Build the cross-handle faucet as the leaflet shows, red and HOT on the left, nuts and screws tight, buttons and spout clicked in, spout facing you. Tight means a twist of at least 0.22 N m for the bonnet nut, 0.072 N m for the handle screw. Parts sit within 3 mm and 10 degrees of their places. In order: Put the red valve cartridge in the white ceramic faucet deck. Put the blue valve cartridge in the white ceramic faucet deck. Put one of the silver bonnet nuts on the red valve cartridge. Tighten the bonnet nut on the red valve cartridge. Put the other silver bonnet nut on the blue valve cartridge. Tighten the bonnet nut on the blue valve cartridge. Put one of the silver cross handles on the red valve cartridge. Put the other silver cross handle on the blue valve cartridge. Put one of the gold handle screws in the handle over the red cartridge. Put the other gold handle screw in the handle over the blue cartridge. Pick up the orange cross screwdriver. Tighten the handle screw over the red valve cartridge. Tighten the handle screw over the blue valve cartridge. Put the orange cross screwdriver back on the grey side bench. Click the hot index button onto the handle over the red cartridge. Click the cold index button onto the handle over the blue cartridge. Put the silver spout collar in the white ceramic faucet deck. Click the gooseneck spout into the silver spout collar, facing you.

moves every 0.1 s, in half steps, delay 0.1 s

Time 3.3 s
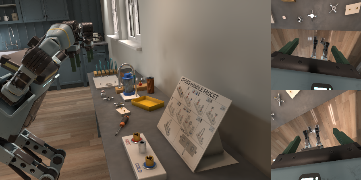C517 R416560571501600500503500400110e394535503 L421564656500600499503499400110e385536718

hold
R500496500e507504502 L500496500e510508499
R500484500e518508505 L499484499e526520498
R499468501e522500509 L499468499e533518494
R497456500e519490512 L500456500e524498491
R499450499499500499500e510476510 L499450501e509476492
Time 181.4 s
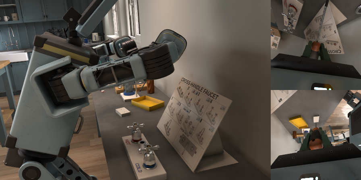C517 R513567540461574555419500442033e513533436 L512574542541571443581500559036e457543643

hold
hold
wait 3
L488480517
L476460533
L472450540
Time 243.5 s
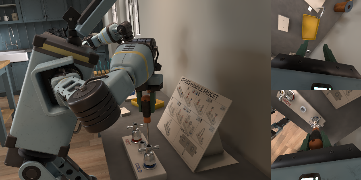C517 R504578448500600500583500445033e472546382 L499565627528595513577470556051e422536659

R500510500499612499500e497502497
R500510500500612500500e497502497
R500510500500614500500e497500497
R501510501499614499500e497500497
R501510501499614499500e497498500 Le504508499
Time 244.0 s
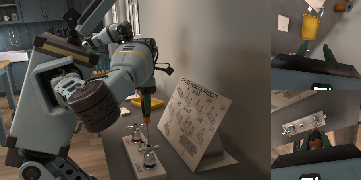C517 R504578449500600500492500400033e472546382 L499565627528595513577470556051e422536659

R501510501499614499500
R500510500499614499500
R500510500499614499500
R501510499500614500500
R503510500500608500500
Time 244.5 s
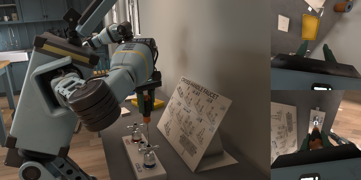C517 R504578449500600500409500459033e472546382 L499565627528595513577470556051e422537659

R500510500499588499500
R500510500499564499500
R501510499500536500500
hold
hold
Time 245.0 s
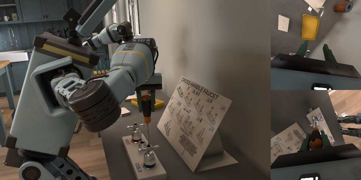C517 R504578449500600500400500507033e473546382 L499565627528595513577470556051e422537659

R500500500
R500492500500500500500
R500490500500490500500
R500494500500472500500
R500500500501436501500e496496501
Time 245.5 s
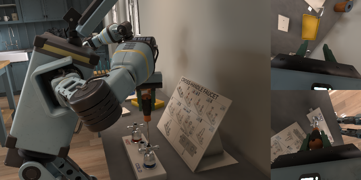C517 R504577449500600500400500497033e473546382 L499565627528595513577470556051e423537659

R500500500501404501500
R500500500501390501500
R499500499501386501500
R499500499501386501500
R499500499501388501500
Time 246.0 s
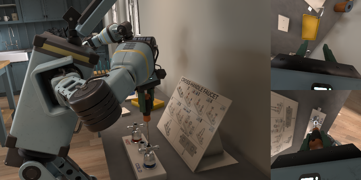C517 R504577449499600500449500414033e473546382 L499565627528595513577470556051e422537659

R500500500501388501500
R500500500501386501500e497496500 Le499500499
R501500499501386501500
R501498499503386500500
R500500500503386500500
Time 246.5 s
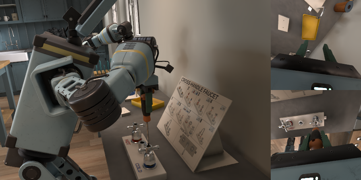C517 R504577448499600500552500415033e473546382 L499565627528595513577470556051e422537659

R500500500500386500500
R501500499500386500500
R501500499501386501500
R501500499501386501500e497496500 Le499500499
R500500500501386501500
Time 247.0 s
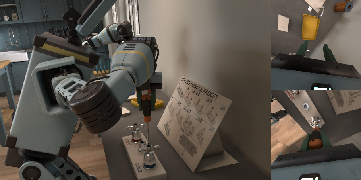C517 R504577448499600500600501507033e473546382 L499565627528595513577470556051e422537659

R500498500500386500500
R501500501501386501500
R501500501501386501500
R500500500503390500500
R500500500503412500500
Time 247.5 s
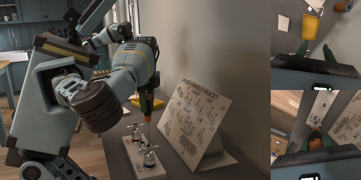C517 R505577448500600500541500591033e473547382 L499565627528595513577470556051e422537659

R500500500500436500500
R500500500500460500500
R499500501500480500500
R500508500500492500500
R500516500500502500500
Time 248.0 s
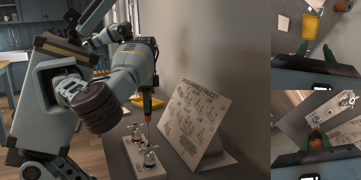C517 R504578448500600500508500600033e473548382 L499565627528595513577470556051e422537659

R500512500500526500500
R500510500500554500500e497496497
R500510500500584500500e496496496
R499510499500604500500e496500496
R499510499500612500500e497502497
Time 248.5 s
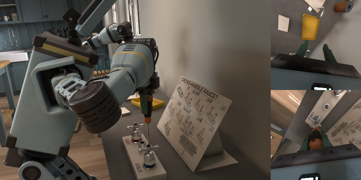C517 R504578448500600499562500579033e473547382 L499566627528595513577470556051e422537659

R500510500500612500500e496502498
R500510500500612500500e497502500
R500510500500614500500e497502497
R500510500500614500500e496500496
R499510501499614499500e496500496
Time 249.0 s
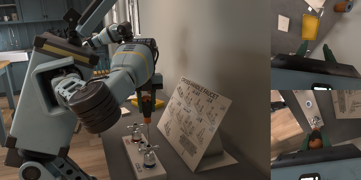C517 R504578448499600499599500484033e472547382 L499565627528595513577470556051e422537659

R499510501499614499500e496502496
R500510500500614500500e496502496
R500510500500614500500e496502496
R501510501499612499500e497502497
R501510501499612499500e497502497
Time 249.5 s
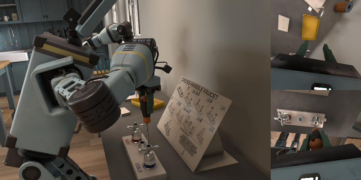C517 R504578448499600500534500406033e473547382 L499565627528595513577470556051e422537659

R501510501499614499500e496500496
R500510500499614499500e496500496
R500510500499614499500e497502497
R501510501499614499500e497502497
R503510500499614499500e499502499
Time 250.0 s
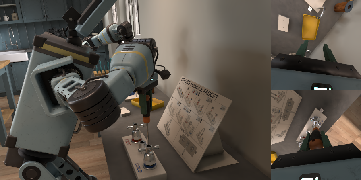C517 R504578449500600500434500425033e472546382 L499565627528595513577470556051e422537659

R501510499499612499500e497502497
R501510499499608499500e497502497
R501510499499590499500e497500497
R501510499500566500500e500500500
R500510500500536500500e500502500
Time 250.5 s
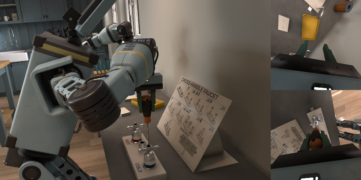C517 R504578449500600500400500502033e472546382 L499565627528595513577470556051e422537659

Re500502500
hold
hold
R501500499
R500492500
R500490500500490500500
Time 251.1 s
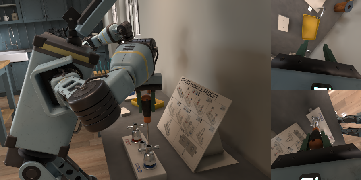C517 R504578449500600500400500507033e473546382 L499565627528595513577470556051e422537659

R500494500500472500500
R500498500500436500500
R500500500501404501500
R500500500501390501500
R499500499501386501500e497496500 Le499500499
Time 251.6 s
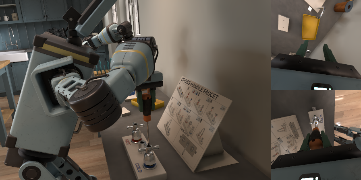C517 R504577449500600500412500453033e473546382 L499565627528595513577470556051e422537659

R499500499501386501500
R499500499501386501500
R499500499501386501500
R500500500501386501500
R500500500501386501500
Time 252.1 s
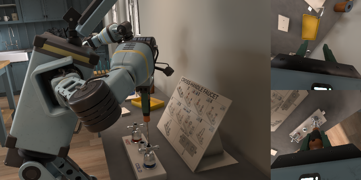C517 R504577448499600500501500400033e473546382 L499565627528595513577470556051e422537659

R501500499501386501500
R501500499503386500500e497498497
R501500499501386499500
R501500499500388500500
R500500500501388501500
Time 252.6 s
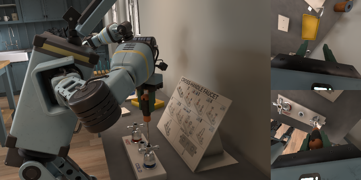C517 R504577448500600500589500454033e473547382 L499565627528595513577470556051e422536659

R500498500501386501500
R501500499500386500500
R501500501501386501500e500496500 Le499500499
R501500501501386501500
R500498500503386500500
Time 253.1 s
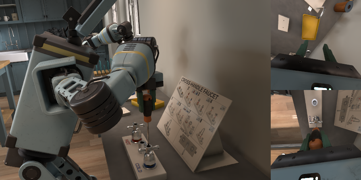C517 R504577448499600500582501557033e473547382 L499565627528595513577470556051e422536659

R500500500503390500500
R500500500500410500500
R500500500500436500500
R501500501500462500500
R500502500500480500500
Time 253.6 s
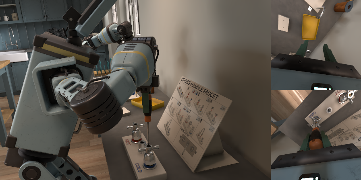C517 R504577448500600500514500599033e473547382 L499565627528595513577470556051e422536659

R500508500500490500500
R500514500500502500500
R500512500500528500500
R500508500500554500500
R499510499500582500500
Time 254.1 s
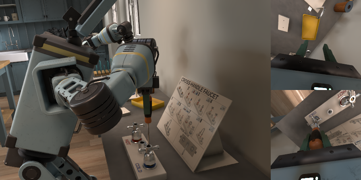C517 R504578448500600500522500598033e473548382 L499565627528595513577470556051e422536659

R499510499500604500500
R500510500500612500500e494496497 Le499500499
R500510500500612500500e496494498 Le503508500
R500510500500614500500e496498498
R500510500500614500500
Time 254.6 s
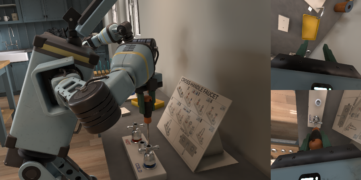C517 R504578448500600499593500537033e473547382 L499566627528595513577470556051e422537659

R499510501500614500500
R499510501499614499500
R499510501499612499500
R500510500501612499500
R500510500501614499500
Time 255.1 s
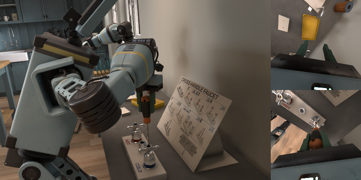C517 R504578448500600499577500437033e472547382 L499565627528595513577470556051e422537659

R501510501499614499500
R501510501499614499500e499498499
R501510501499614499500e496496496
R501510501499614499500e497498497
R501510501499612499500e497502497
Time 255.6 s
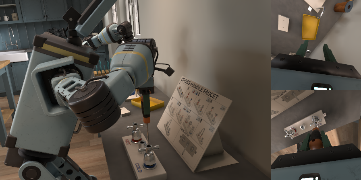C517 R504579449499600500482499402033e473546382 L499565627528595513577470556051e422537659

R503510500499612499500e497502497
R501510499499614499500e497502497
R501510499499614499500e497502497
R501510499499610499500e497500497
R500510500499590499500e499500499
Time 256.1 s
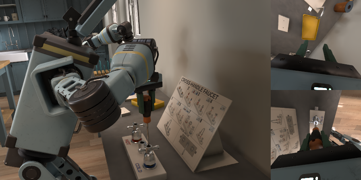C517 R504579449500600500405500468033e472546382 L499565627528595513577470556051e422537659

R500510500499564499500e500502497
R500510500500534500500e500502500
R501510499500512500500e500502500
Re499500499
hold
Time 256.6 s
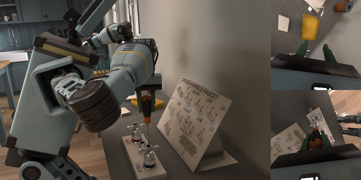C517 R504579449500600500400500507033e473546382 L499565627528595513577470556051e422537659

hold
R500500500
R500492500500500500500
R500490500500490500500
R500494500500472500500
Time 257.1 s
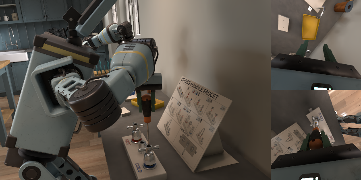C517 R504578449500600500400500506033e473546382 L499565627528595513577470556051e422537659

R500498500501436501500
R500500500501404501500
R499500499501390501500
R499500499501386501500
R499500499501386501500e500498500
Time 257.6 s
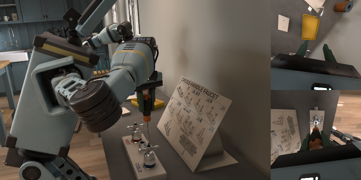C517 R504577449500600500424500434033e473547382 L499565627528595513577470556051e422537659

R500500500501388501500
R500500500501388501500
R501500499500386500500
R500500497501386499500
R499500499501386501500
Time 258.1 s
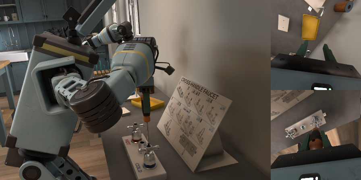C517 R504577449500600500522500403033e473547382 L499565627528595513577470556051e422536659

R500500500501386501500e499496499 Le499500499
R501500499501386501500
R501498499501386501500
R501500499501386501500
R501500499500386500500
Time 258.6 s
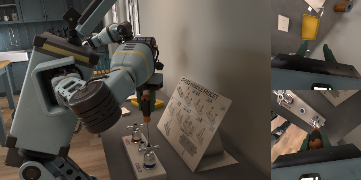C517 R504577448499600500597501474033e473547382 L499565627528595513577470556051e422536659

R500500500500386500500
R501500501501386501500
R501500501501386501500e499496499 Le499500499
R501500501503386500500
R500498500503390500500
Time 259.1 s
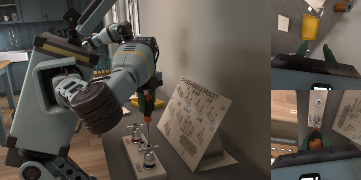C517 R504577448500600499568501574033e473547382 L499566627527595513577470556051e422536659

R500500500501412501500
R500500500500436500500
R501500501500460500500
R500500500500480500500
R500508500500492500500
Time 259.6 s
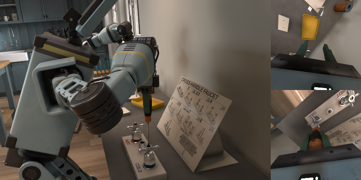C517 R505577448500600500510500600033e473548382 L499565627528595513577470556051e422536659

R500516500500502500500
R500512500500526500500
R499508499500554500500
R499508499500580500500
R500508500500600500500
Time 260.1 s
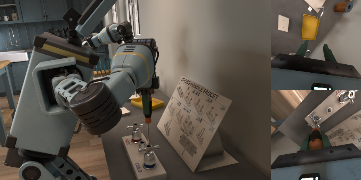C517 R504579448500600500535500594033e473548382 L499565627528595513577470556051e422536659

R500508500500606500500
R500508500500608500500e496496498
R499508501500608500500e494494497 Le503508500
R499508501500608500500e497496497
R499508501500608500500
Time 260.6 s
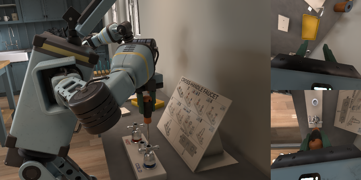C517 R504579448500600499598500521033e473547382 L499566627528595513577470556051e422537659

R500508500500608500500
R500508500501608499500
R499508501500608497500
R500508503499608499500
R501508501499608499500
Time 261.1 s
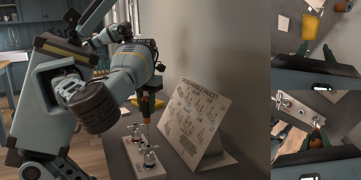C517 R504579448500600499570500429033e473547382 L499565627528595513577470556051e422537659

R501510501499608499500
R501510501500608497500e496498496
R501510501500608497500e493496495
R503510500500608497500e496498496
R503510500499608499500e497502497
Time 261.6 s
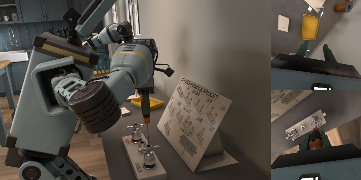C517 R504579449500600500477499403033e473547382 L499565627528595513577470556051e422537659

R503510500499606499500e497502497
R500510500499592499500e497502497
R501510499499574499500e497502497
R501510499499556499500e497502497
R501510499500542500500e497500497
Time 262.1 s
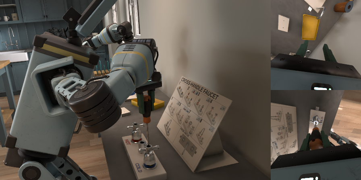C517 R504579449500600500413500451033e473547382 L499565627528595513577470556051e422537659

R501510499500526500500
hold
hold
R500484500 L504500475492502497500
R501460507 L506500445482504495500
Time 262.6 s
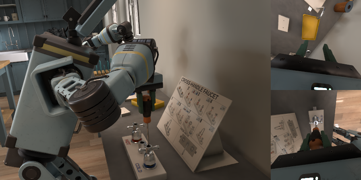C517 R504579449499600500407500464033e473546382 L499565627528595512577470557051e423537659

R504430534508498506500 L506500418475504493500
R506432568517494512500 L508502397469504493500
R511448594521492514500e565468549 L511500383466506493500e526494492
R513466611524490514500e566468556 L512500377465506492500
R512476619524490514500 L510498379465506492500
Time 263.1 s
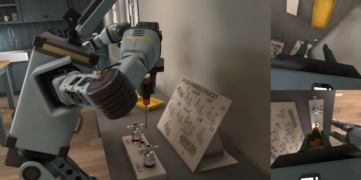C517 R506564465491599512409496460033e488539393 L501565600534593486578481560051e429536657

R512482622524492514500 L509496380466506493500
R512490622525492512500 L509496380466506493500
R514494621525492512500 L510496379466506490500e545500480
R514498621525492512500 L510496382466506490500
R514500621525492512500 L508496391468504492500
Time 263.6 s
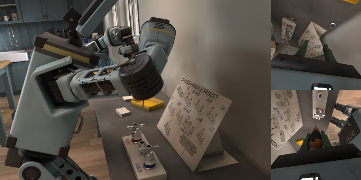C517 R509560498476592531413494451033e505538413 L504564567539581457580493560051e442537652

R515504622526492511500e541514574 L506496418475504493500
R514510621526494511500e537520575 L503496445482504495500
R512516619526494511500e534530578 L502498473
R513524611525494509500e527536570 L500502492
R510528581520496506500 L501498499499500499500
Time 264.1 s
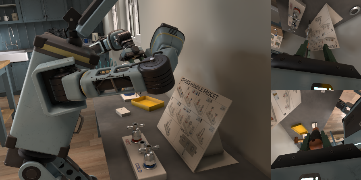C517 R512562531463579549418497443033e515544434 L505563551541571443581500558051e448539649

R505532547513498505500
R504522519
R501508504503500500500 L500500500
hold
hold
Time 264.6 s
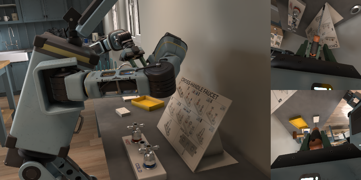C517 R513567541460574555419499442033e516548438 L505563551541571442581500558051e448539649

hold
hold
L507514490
L515528481
L519536474
L519538471
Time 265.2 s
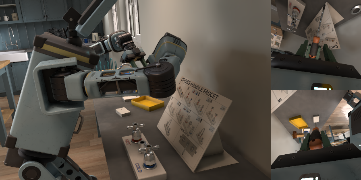C517 R513567541460574555419499442033e516548438 L508567548541571442581500558051e452541647

L517534474
R500500500 L515526481
L509514489
hold
hold
